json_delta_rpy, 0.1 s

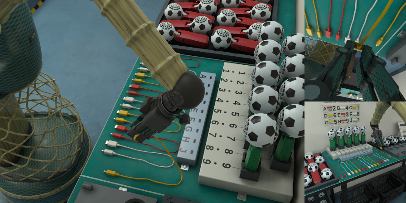R 673 -475 132, -56 12 -82, -21 -98 0, 17. Camera 798 -1071 889, -9 68 -73, 100 8 -5

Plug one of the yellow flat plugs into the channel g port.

{"arm": {"position": {"x": 7.6, "y": 8.2, "z": 1.1}, "rotation": {"roll": -0.7, "pitch": -3.9, "yaw": 0.1}, "grip": 0.08}}
